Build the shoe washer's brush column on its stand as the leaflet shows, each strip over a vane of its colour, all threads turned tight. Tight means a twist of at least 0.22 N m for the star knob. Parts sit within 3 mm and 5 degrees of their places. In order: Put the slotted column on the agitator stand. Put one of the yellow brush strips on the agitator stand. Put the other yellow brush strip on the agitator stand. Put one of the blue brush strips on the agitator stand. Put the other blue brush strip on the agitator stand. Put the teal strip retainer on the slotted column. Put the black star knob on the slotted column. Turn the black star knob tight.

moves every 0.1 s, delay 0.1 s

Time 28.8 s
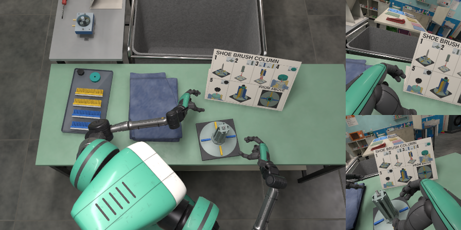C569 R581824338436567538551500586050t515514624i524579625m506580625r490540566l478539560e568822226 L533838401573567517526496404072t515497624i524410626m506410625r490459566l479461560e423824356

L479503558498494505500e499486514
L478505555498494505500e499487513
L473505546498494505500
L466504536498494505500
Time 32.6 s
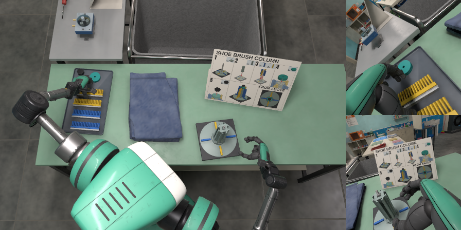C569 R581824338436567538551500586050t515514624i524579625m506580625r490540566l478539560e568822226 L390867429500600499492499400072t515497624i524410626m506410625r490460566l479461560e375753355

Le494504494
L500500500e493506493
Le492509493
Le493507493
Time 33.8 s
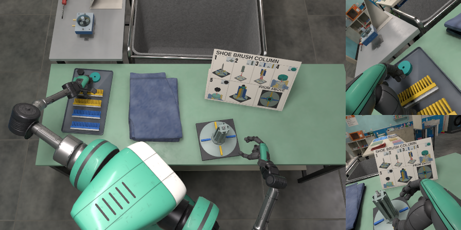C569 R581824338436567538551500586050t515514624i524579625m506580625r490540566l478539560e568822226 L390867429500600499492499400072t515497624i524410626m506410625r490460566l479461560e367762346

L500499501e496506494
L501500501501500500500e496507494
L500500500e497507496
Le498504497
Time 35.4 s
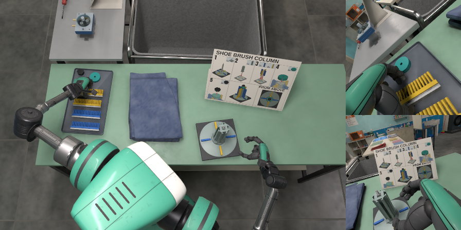C569 R581824338436567538551500586050t515514624i524579625m506580625r490540566l478539560e568822226 L388875432499600499492499400052t515486625i523419626m506420625r490460566l479461559e368770348

L501501508t500502500i501500500m500499500r500500501l500500501
L500502506m500499500
L499503501
L499505498t500501500
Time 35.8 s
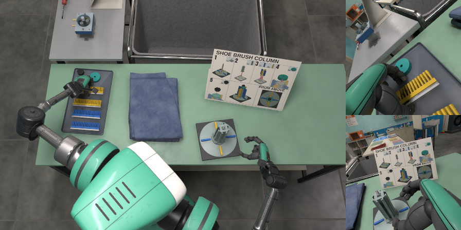C569 R581824338436567538551500586050t515514624i524579625m506580625r490540566l478539560e568822226 L388876434499600499492499400053t515487625i524419626m506419625r490460566l479461560e369772349

L500505497
L500503498
L500501499
L500501499
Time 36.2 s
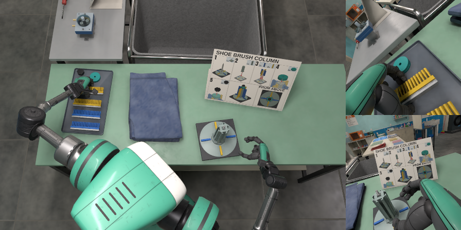C569 R581824338436567538551500586050t515514624i524579625m506580625r490540566l478539560e568822226 L388877433499600499492499400054t515488624i524419626m506419625r490460566l479461560e369772349

hold
hold
Lt500494500i500506500m500506500
Lt500489500i500511500m500511500
Lt500489500i500511500m500512500
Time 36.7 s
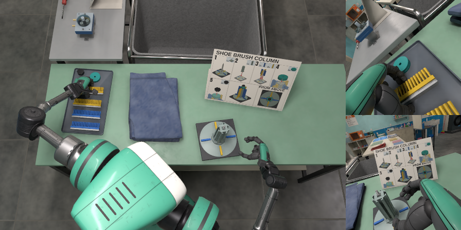C569 R581824338436567538551500586050t515514624i524579625m506580625r490540566l478539560e568822226 L388877433499600500492500400053t515487625i524419626m506419625r490460566l479461560e369772349

Lt500491498i499505499m500504499r500500499l500500499
Lt502478495i498509498m500508497r500500497l501500497
Lt503466489i498515496m499513495
L500498500i498516496m499514495r500500497
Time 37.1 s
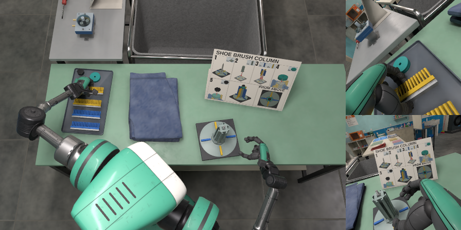C569 R581824338436567538551500586050t515514624i524579625m506580625r490540566l478539560e568822226 L388877433499600499492499400038t515479624i524426625m506426625r490460565l479461558e369772349

L500495500t503467489i498518496m499517495r500500497l501500497
L500487500r500500497
L500479500r500500497
L500475500r500500497l500500498
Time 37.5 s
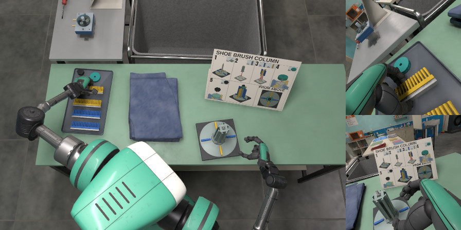C569 R581824338436567538551500586050t515514624i524579625m506580625r490540566l478539560e568822226 L388874433499600499492499400037t515479624i523426625m506426625r490460561l479461555e367770347

L501475500t503469490i499517496m500515495l500500498
L501478500t503471491i499516496r500499497l500500498
L500484500m500514495l500499498
L500491501t502472492i498515497
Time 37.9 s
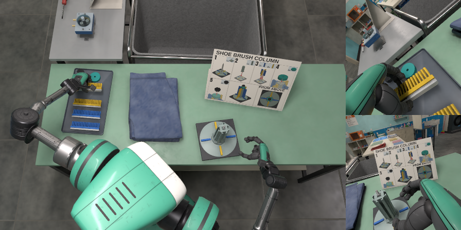C569 R581824338436567538551500586050t515514624i524579625m506580625r490540566l478539560e568822226 L388864433499600499492499400037t515479624i524426625m506426625r490460558l479461553e366765344

L500496500t502473492m500513496r499499499
Ll500499499
Lr500499499
Lt502474493i499514497r500499499l500499499
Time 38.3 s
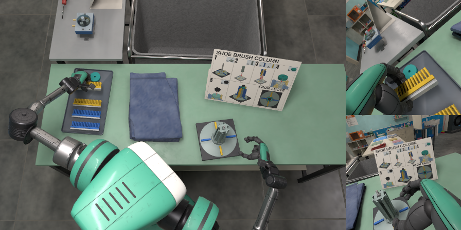C569 R581824338436567538551500586050t515514624i524579625m506580625r490540566l478539560e568822226 L388863433499600499492499400038t515479624i524426626m507426625r490459557l478459551e366765344

R498499502498501501500 L504499499m499513496r500498499
R494497506496503502500 L510496497499500498500
R488494512492505504500 L519492494498501496500
R481491519487508505500 L530489490497503494500
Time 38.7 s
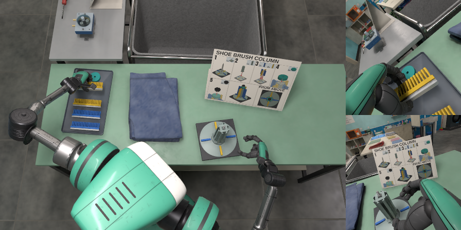C569 R580824340436567537554505584050t515514624i524579625m506580625r490540566l478539560e569822227 L391862432501600498492498400038t515479624i524426626m506427625r490457556l478459551e366764344

R474488526482512507500 L540485487497504492500
R470486531478515508500 L548482484496504490500
R468485533477516508500 L553481483496505489500
R468485534476517508500 L555482482496505489500
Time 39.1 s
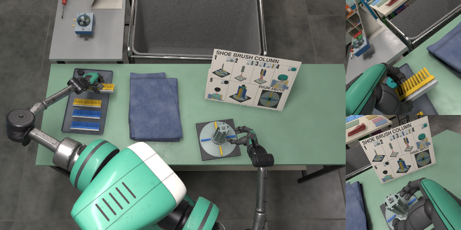C569 R568819351435570530566532568050t515514624i524579625m506580625r490540566l478539560e579817240 L410855426513599493486495401038t515479624i524426625m506427625r490457556l478459551e365762342

R467484535476517508500 L555482482495505489500
R466483535476517507500 L555481482495505489500
R466483535476517506500e495468574 L554481482496505488500
R466483534475517505500e495455567 L554481482497504488500
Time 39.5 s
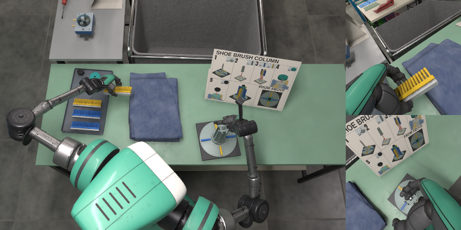C569 R552811368433572520574561528050t515514624i524579625m506580625r490540566l478539560e581807281 L438846417530594485477492403038t515479624i524426625m506427625r490457556l478459551e366763344

R467484534475517504500e489450562 L554481482497504488500
R466484534476517504500e480449558 L555481482497505488500
R469485532478516503500e474449550 L554481482497505488500
R473486529480514503500e470451541 L554481482497504488500
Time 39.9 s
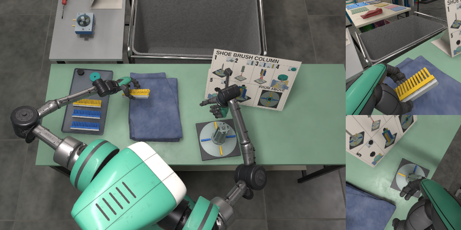C569 R538805382433574510572568486050t515514624i524579625m506580625r490540566l478539560e573786305 L462838410545587479469492405038t515479624i524426625m506427625r490457556l478459551e368768348

R479489522484512502500e472459530 L554481482497504488500
R486493515490509501500e479471519 L554482481497504488500
R493496508495505501500e487484510 L555481481498503488500
R498497503 L555481482498503488500
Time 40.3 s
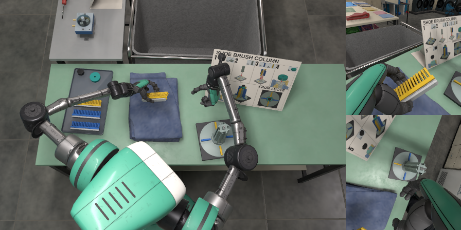C569 R531802389433574506568565465050t515514624i524579625m506580625r490540566l478539560e563772315 L486830402558577473463494407038t515479624i524426625m506427625r490457556l478459551e374775356

L551482483498503488500e521514520
L545485485498503490500e520514518
L535487488499503492500
L524492492499502494500
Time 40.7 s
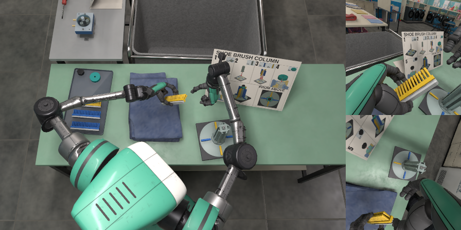C569 R531801389433574506567565465050t515514624i524579625m506580625r490540566l478539560e563772315 L504824396566568468459497409038t515479624i524426625m506427625r490457556l478459551e381780362

L513495496
hold
L500499499
hold
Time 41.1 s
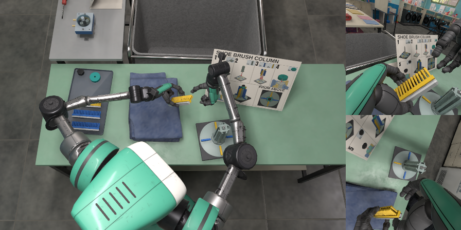C569 R531801389433574506567565465050t515514624i524579625m506580625r490540566l478539560e563772315 L509822394569565467458499409038t515479624i524426625m506427625r490457556l478459551e385783365

hold
R497503499t500506500i500495500m500494500
R492506499500501499500t500511500i500489500m500489500e501499499
R488510498500502499500t500512500i500488500m500488500e503498498
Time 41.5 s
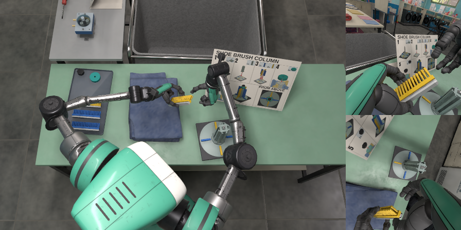C569 R530802389433574506567565465045t515517624i524577625m506577625r490540566l478539560e563773315 L509822394569565467458499409038t515479624i524426625m506427625r490457556l478459551e384783365

R486512498t500510500i500488500m500488500e503498498
R486513499501501500500t500509500i500488500m500488500e502499499
R487512500t500509500i500490500m500495500e500497501
R490510500t500508500i500495500m500494500e500497500
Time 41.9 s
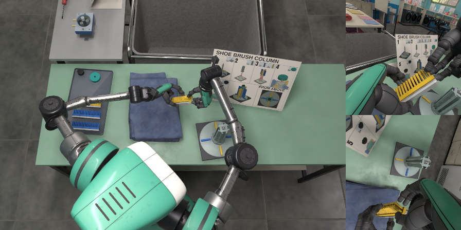C569 R524808389434574508567564464017t515530624i524561625m506562626r490540566l478539560e564772315 L509822394569565467458499409038t515479624i524426625m506427625r490457556l478459551e384783365

R493507500t500501499i499499499m500497499l501500499e499498501
R496504501t501512495i498493497m499491496r500501498l501500498e498499502
Rt503524489i497487494m499487493r500500497l501500497
Rt504529487i498486494m499486493r500500497
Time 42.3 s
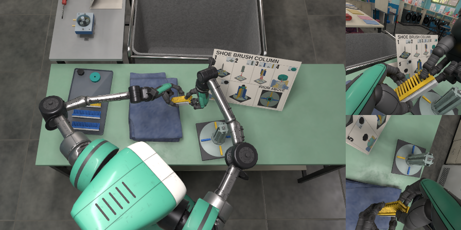C569 R522810389434574508567564464010t515533623i523558624m506559625r490540565l479539558e564771315 L509822394569565467458499409038t514479624i524426625m506426625r490457556l478459551e384783364

Rt504529487i498485494m499485493r500500497l501500497
Rt504528488r500500497
Rr500500497l501500498
Rr500500497l500500498
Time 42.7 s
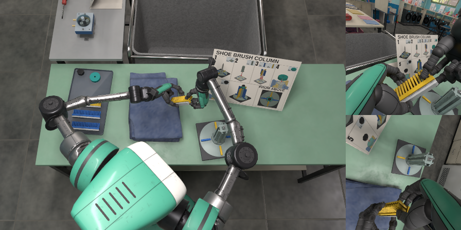C569 R522810389434574508567564464009t515533623i524558624m505558625r490540562l479539556e564771315 L509822394569565467458499409038t514479624i524426625m506426625r490457556l478459551e384783365

hold
Rt503527488i497487495m501487493r500501497l500500498
hold
Rt503526489m501487494l500501498 Lt503479495i499510498m500510497
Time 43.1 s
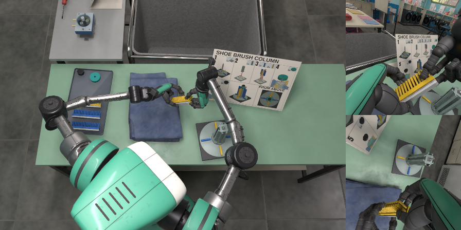C569 R522810389434574508567564464009t515533623i523558625m506558625r490540558l479539553e564771315 L509822394569565467458499409038t514479624i524426625m506426625r490457556l478459551e384783364

Lt501493499i500504499m500503499
R499500499499501500500t503525490i498487495m499487494r499501499e500495500 L501500500501500499500t500501500i500499500m500499500
Re501493499 Lt500501500i500499500m500499500
R500500500t503524490i498488495l500501499 L500499500t500501500i500498500m500498500
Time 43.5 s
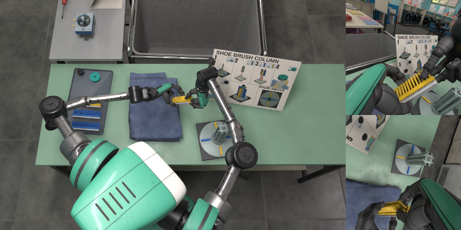C569 R522810389434574508567564463010t515533623i523558625m507558625r490541557l479540552e564769315 L510822394569565467458500409041t513482624i524425625m506425625r490457556l478459551e384783364

Rm499488494r500501499 L498497500t501502500i500497500m500498500
Rt503523490l500501499 L495495502t501506500i500494500m500495500r500501501l500501501
R502497500r500501499 L490492504499500501500t501510500i500492500m500492500r500501502l501502503
R505495499501499500500r500501499l500501500 L486490506t501507500i500494500m500494500r500502506l500502505
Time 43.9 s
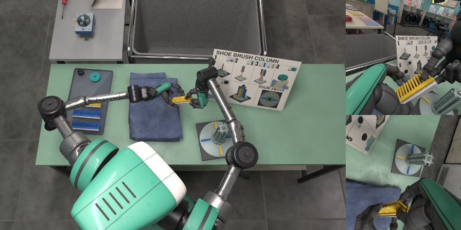C569 R522810389434574508567564463010t515533623i522558625m507558625r490542556l478541551e564769315 L507820395569565467458499409052t514487624i524419625m506420625r490458557l478460552e383781364

R510490497501497497500e505487497 L479491507500499502500i500497500r500501504
R515486496501495494500t502525490m499487494e505478496 L472495508501499504500t501500500r500502504l500500502
R523482494500492489500e504474494 L464503508501498506500r500502503l500499503
R529479492500489484500e503470493 L458510508502498508500r500501503
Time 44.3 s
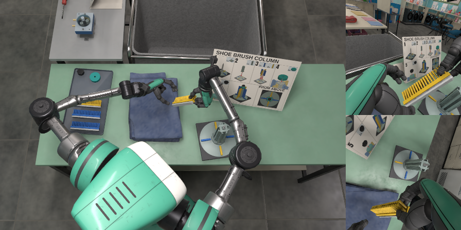C569 R529805387440580504575558469010t515533623i522558625m507558625r490543556l478542551e566761313 L496819399566569469460497408058t515490624i524416625m506417625r490460562l478461556e376775358

R534477490500485479500e502468492 L453517507502497510500
R537476488499481475500e501465490 L450520506502497511500r500500502l501500501
R539477488498480475500e501467489 L449523506502497512500r500500502
R538480488496480476500e502474488 L449523507502496512500l501500501
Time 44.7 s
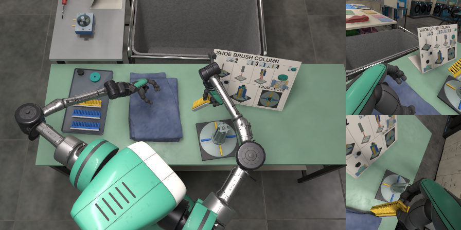C569 R543797383466594493593533487010t515533623i522558625m507558625r490543556l478542551e566751310 L477826401557578474464495407058t515490624i524416625m506417625r490461565l478460558e370769351

R533486488496482479500e502474487 L449522508502496512500r500499501l500501501
R527494488496485483500e502475486 L450523508502496512500
R519503489497489488500e502481488 L450522508502496512500
R512510490498494493500e503491492 L449523507503496512500
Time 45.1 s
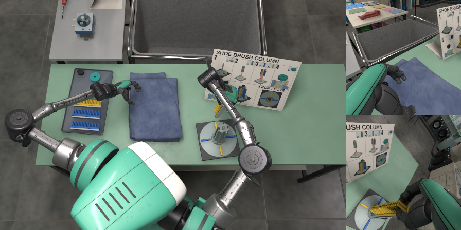C569 R559793377498598482599504512010t515533623i522558625m507558625r490543556l478542551e568738303 L451837405542588480471492405058t515490624i524416625m506417625r490460566l478461559e364761340

R506511493499497496500 L449523507503496512500
R502509496t502524491i499488496 L449523507503496512500
R500505498 L449522508503495511500
L449523507504495511500
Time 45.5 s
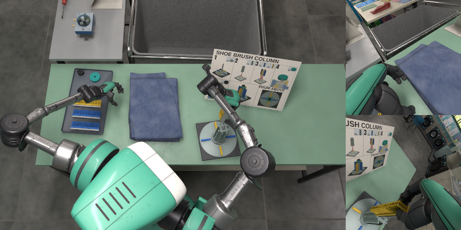C569 R560796375502598482599501515010t515533623i523558625m507558625r490543556l478542551e569737302 L431846408529594485478492403058t515490624i524416625m506417625r490460566l478461559e363758336

L450523507504496511500
Rt502522492i498490496m498488494 L449523507504495511500
R500500500t502520492i498491496 L449523507504495511500
Rt502519493m499489495 L450522507504495511500
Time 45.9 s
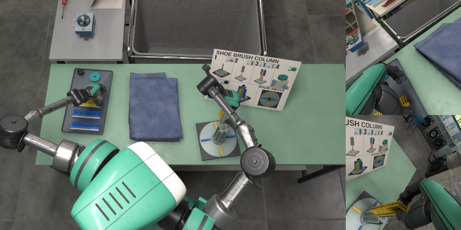C569 R560797375502598482599501514010t515533623i523558625m506558625r490543556l478542551e569738302 L408856411515599492486494401058t515490624i524416625m506417625r490460566l478461559e362756334

Ri499491497m500490495 L455520507504496510500
Rt502521492i499490496m500489494 L463517506504497508500
Rt502522491m499488494 L473513504503497506500
L482508502502498505500
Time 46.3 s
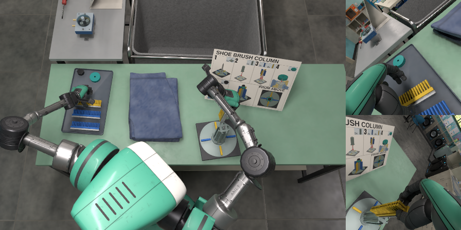C569 R560797375502598482599501514010t515533623i524558625m507559625r490543556l478542551e569738302 L390865414502600498492498400058t515490624i524416625m506417625r490460566l478461559e362758334

L491503501
hold
hold
Rt502523491i498489496m499487494
L501501500t500498500i500502500m500502500
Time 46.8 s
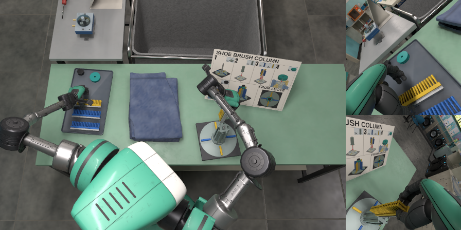C569 R560797375502598482599501514010t515533623i524558625m507558625r490543556l478542551e569738302 L386866414499600499493499400058t515490624i524416625m506417625r490460566l478461559e361759334

R501499500499501499500 L501505500t500494500i500503500r500500499
R501500500499501498500i497490496 L501510501t500498500i500502500r499500500
R501502501499501498500 L501515501500499500500t500494500i500503500m500503500r500500499
R501503501 L500517501t500501500i499500500m501500500r500500501
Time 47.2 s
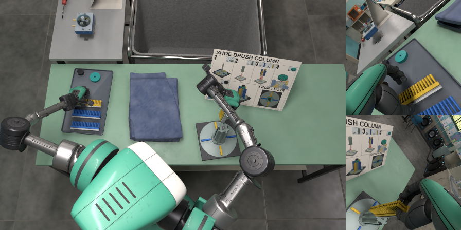C569 R561797375504598480599499513010t515533623i524558625m507559625r490543556l478542551e568738303 L387870415499600499493499400052t515486625i524419625m506419625r490460566l478461559e362762335

R501503500499500499500t502522492 L500515501i500499500
R500503500 L500510503i500499500m500499500
L501505506t500502500
L500502508
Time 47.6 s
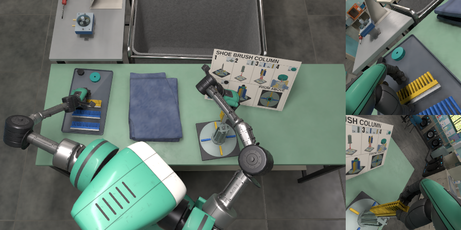C569 R561798375504598479599498513010t515533623i523558625m507558625r490543556l478542551e568738304 L387875416499600499493499400053t515487625i524419625m506419625r490460566l478461559e363766338

L501501507
L500501506
L500503502
L500505498
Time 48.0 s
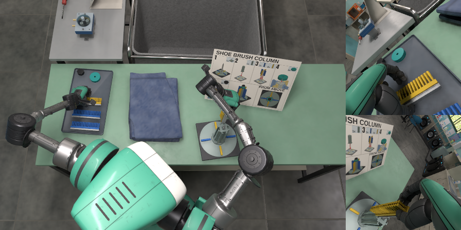C569 R561798375504598479599498513010t515533624i523558625m507558625r490543556l478542551e568738304 L387876418499600499493499400054t515488625i524419625m506419625r490460567l478461559e364766340

L500505497
L500503497
Rt502521492i499491497m498488494 L500502498
hold
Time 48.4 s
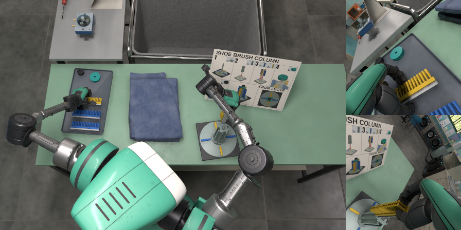C569 R561798375504598479599498513010t515533624i524558625m507558625r490543556l478542551e568738304 L387877417499600500493500400054t515488625i524419625m506418625r490460567l478461559e364767340

hold
R500501500m500489494 Lt500494500i500506500m500505500
R500502500 Lt500489500i500511500m500511500
R500503500 L500501499500501500500t500489500i500511500m500512500
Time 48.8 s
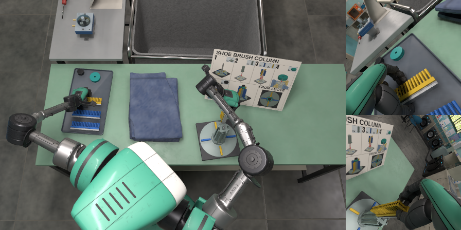C569 R561799375504598479599498513010t515533623i524558625m505558625r490543556l478542551e568739304 L387877417499600500493500400050t515486625i524421626m506420625r490460567l478461559e364767340

R500503500 Lt501487498i499506499m500505499r500500498l501500499
R500504500 Lt502475494i499509498m500508497r500500497l501500497
R500506500t502522491i498490496m499488494 L499501500t503465489i498514496m500513495
R500507500 L499497501t503467489i499515496m499514495r500500497
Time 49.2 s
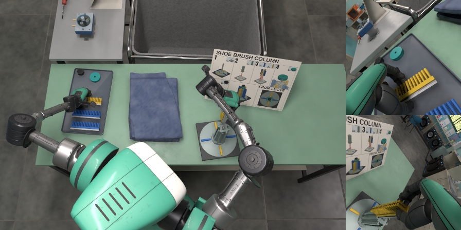C569 R561799375505598480599498513010t515533623i524558625m506558625r490543556l478542551e568739304 L387877417499600500492500400038t515479624i524426625m506426625r490460564l479461557e364767340

R500508500t502523491i497489496m500487494 L500492501500499500500t503467489i498518495m499517494r500500497l501500497
Rt503525490i497488496m500487494 L501484501
Rt503527489i497487495m500486494 L502477500r500500497
Rm499486493 L501474500r500500497l500500498e496489489
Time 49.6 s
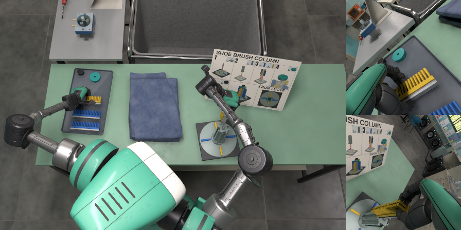C569 R561799375505598480599498513009t515534623i523558625m506558625r490543556l478542551e568739304 L387871417499600500493500400037t515479624i523426625m506426625r490460561l479461554e363764338

L501475500t502469490i499517496m500516495
Rt503526489 L501481500
L500488500t502470490m500515495r500499498l500499499
L501494501t502471491i498516496l500499499
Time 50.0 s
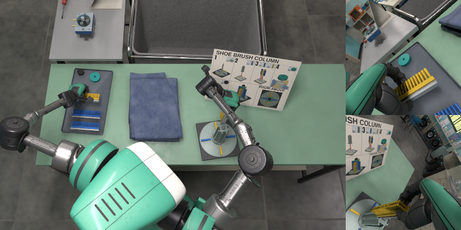C569 R561799375505598480599498513009t515534623i523558625m506558624r490543556l478542551e568739304 L387864417499600500493500400037t515479624i524427625m507426625r490460559l479461553e362760334

Li498515497
Rt503525490i498488495m499487494 Lt502472492m499514496r499499499l500499499
L501499500
hold
R500504499 L507497499499501499500t503473493r500499499l500499499
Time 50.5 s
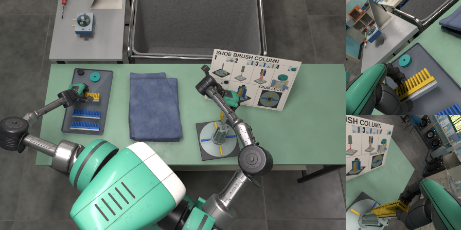C569 R561799375505598480599498513009t515534623i523558625m506558624r490543556l478542551e568739304 L387863417499600500493500400038t515479624i524426625m506426625r490459557l478459551e361759334

R500500499 L515495498498502498500
R501495499 L526490496497504496500i499514497r500498499
R501491499 L537487493496505493500t502473492m499513496
R500492499 L546484491495506491500
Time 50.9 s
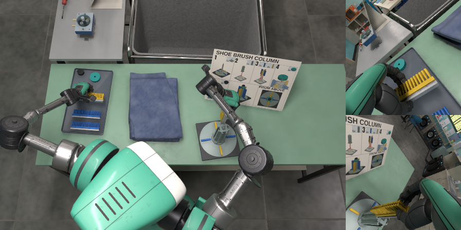C569 R561798375504598479599498513009t515533623i523558625m506558625r490543556l478542551e568739304 L395860416503600496489497401038t515480625i524427625m506427625r490458556l478458551e362758334

R500497499t503524491 L552482490494508491500t502474493i499513497m500512496
R500502500 L555481490493508490500t502473492m500513496
R500504500 L556481490494508490500e502508507
Rt502523491i499489496m499488494 L556481490494508489500
